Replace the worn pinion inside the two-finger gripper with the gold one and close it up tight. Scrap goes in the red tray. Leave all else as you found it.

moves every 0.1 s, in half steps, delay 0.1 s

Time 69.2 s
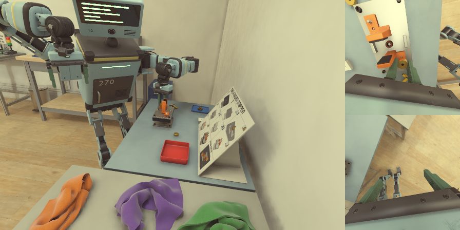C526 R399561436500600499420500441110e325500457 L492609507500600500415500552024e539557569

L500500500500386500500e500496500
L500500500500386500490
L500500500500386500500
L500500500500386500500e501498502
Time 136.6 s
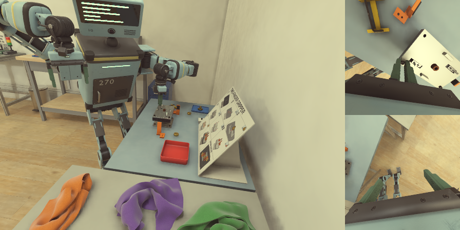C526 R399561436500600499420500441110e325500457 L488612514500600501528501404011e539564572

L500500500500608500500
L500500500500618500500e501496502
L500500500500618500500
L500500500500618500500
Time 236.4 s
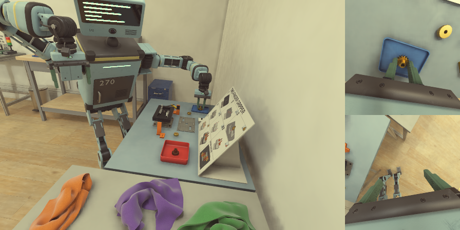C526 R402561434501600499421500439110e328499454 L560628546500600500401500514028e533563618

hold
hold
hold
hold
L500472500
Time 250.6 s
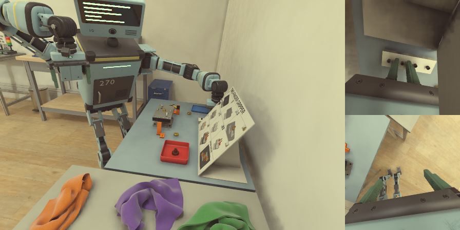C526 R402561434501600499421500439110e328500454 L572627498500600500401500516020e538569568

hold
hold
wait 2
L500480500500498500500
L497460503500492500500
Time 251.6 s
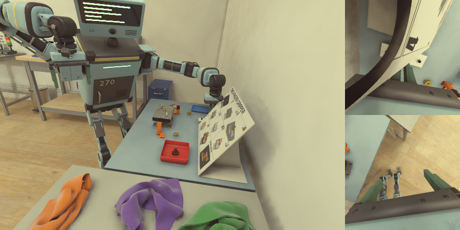C526 R402561434501600499421500439110e328500454 L569619500500600500400500506009e540566574

L402476468501464502500
L404476467501464502500
L402476468500464503500
L402476468500464503500
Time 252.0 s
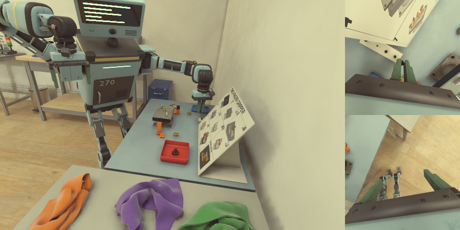C526 R402561434501600499421500439110e328500454 L547612495501600500403501475009e540565572

L404476467500464500500e493492462
L404476467500464500500e491490456
L405476468500464500500e488494453
L404478470501464502500e485496446
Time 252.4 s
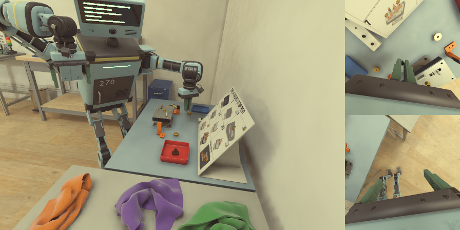C526 R402561434501600499421500439110e328500454 L526607488501600500413501450009e538564564

L405476468500464503500e482494445
L405476468498464501500e479478442
L404476467500464500500e476466442
L407482467500462500500e470476437
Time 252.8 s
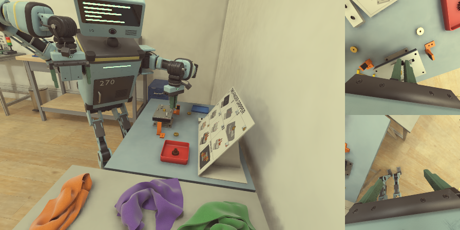C526 R402561434500600499421500439110e328500454 L505602481500600500430500429009e534561552

L417504470500458500500e469496443
L431534478501456502500
L459548487498464501500
L485546494498476501500
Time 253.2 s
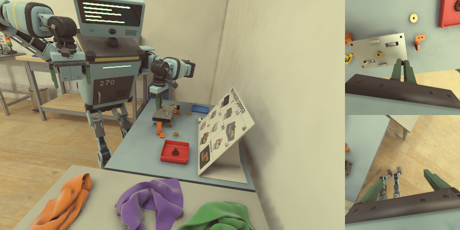C526 R402561434500600499421500439110e328500454 L487603475500600501455501411009e528560540

L497528500498488501500
L500510500500496500500
hold
hold
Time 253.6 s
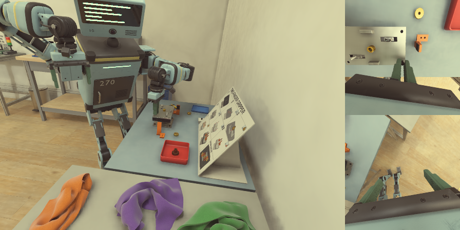C526 R402561434501600499421500439110e328500454 L485609475500600500465500406009e527564539

L495506504
L489512506
L491516505
L496516501500508500500
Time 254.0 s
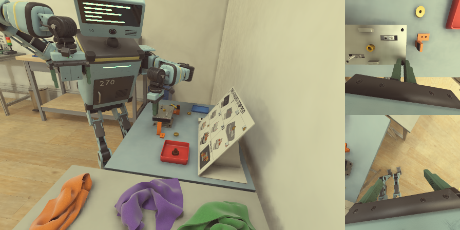C526 R402561434501600499421500439110e328500454 L484610475500600500465500406009e527564539

L500512500500548500500
L502504499500592500500e501494502
L502504499500612500500
L502504499500614500500
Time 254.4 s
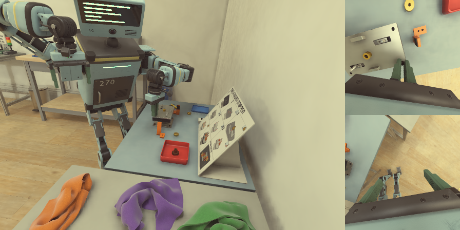C526 R402561434501600499421500439110e328500454 L483612475500600500435500424009e527565539

L502504499500616500500
L503504500500616500500e503494503
L503504500500616500500
L503504500502616499500
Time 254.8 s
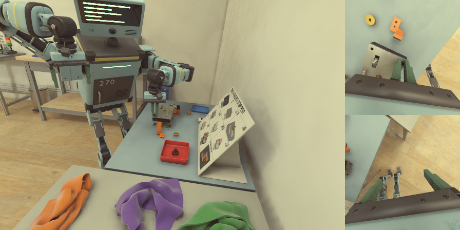C526 R402561434501600499421500439110e328500454 L483612475500600500400500500009e527564539

L503504500502618499500e501494502
L503504500500616500500
L503504500500616500500
L503504500500616500500e500492497
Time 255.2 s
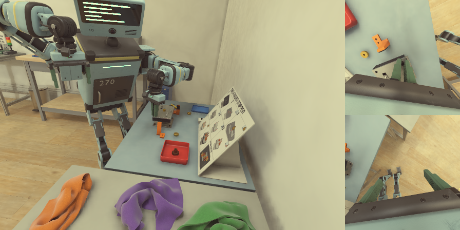C526 R402561434501600499421500439110e328499454 L483612475500600500436500576009e527563539

L503504500499616498500
L503504500499616498500
L503504500500616500500
L502504499500616500500e500494500
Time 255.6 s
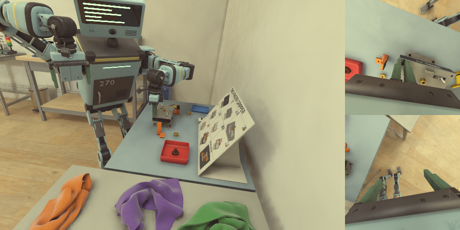C526 R402561434501600499421500439110e328500454 L483612475500600500516500599009e528562539

L502504499500616500500
L502504499499618498500
L502504499499616498500
L502504499500616500500e500494500
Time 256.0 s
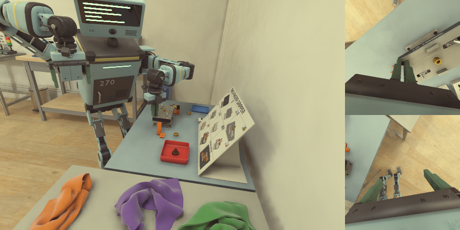C526 R402561434501600499421500439110e328500454 L483612475500600500586500551009e528561539

L502504499500618500500
L502502499500608500500
L502498499500568500500
L502492499
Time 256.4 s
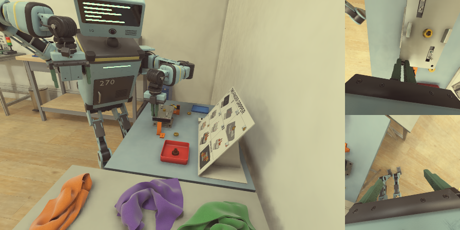C526 R402561434501600499421500439110e328500454 L483612475500600500598500478009e528561539

L502492499500504500500
hold
hold
L500494500499450498510
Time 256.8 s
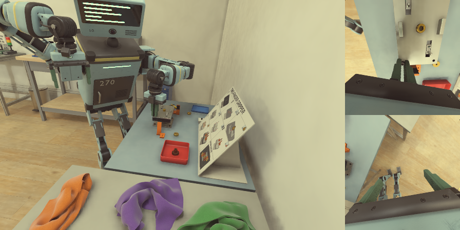C526 R402561434501600499421500439110e328500454 L483612475500600501591501459009e528561539

L500498500499402498507e500496500
L500502500500386500500
L500502500500384500500
L500502500500382500500e499502498
